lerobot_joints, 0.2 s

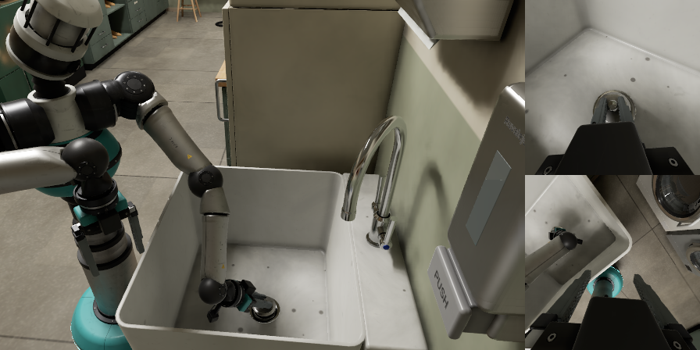R joints 109 29 -99 105 -74 86 -106, 374 -45 409, 0 0 -100, 0 -100 0, 80. L joints 54 17 -107 48 44 -78 142, 425 287 35, 6 68 -73, 100 -9 0, 19. Torso joints 172. Camera 949 -153 971, -63 52 -58, 64 77 0
{"right_j1.pos": 108.8, "right_j2.pos": 29.0, "right_j3.pos": -98.6, "right_j4.pos": 105.1, "right_j5.pos": -74.0, "right_j6.pos": 86.5, "right_j7.pos": -105.7, "right_grip.pos": 100, "left_j1.pos": 53.9, "left_j2.pos": 16.8, "left_j3.pos": -107.3, "left_j4.pos": 47.7, "left_j5.pos": 44.1, "left_j6.pos": -78.4, "left_j7.pos": 142.5, "left_grip.pos": 24, "t1.pos": 171.5}

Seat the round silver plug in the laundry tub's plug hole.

{"right_j1.pos": 108.8, "right_j2.pos": 29.0, "right_j3.pos": -98.6, "right_j4.pos": 105.1, "right_j5.pos": -74.0, "right_j6.pos": 86.5, "right_j7.pos": -105.7, "right_grip.pos": 100, "left_j1.pos": 52.6, "left_j2.pos": 15.2, "left_j3.pos": -107.0, "left_j4.pos": 43.8, "left_j5.pos": 43.8, "left_j6.pos": -76.5, "left_j7.pos": 141.6, "left_grip.pos": 0, "t1.pos": 171.6}
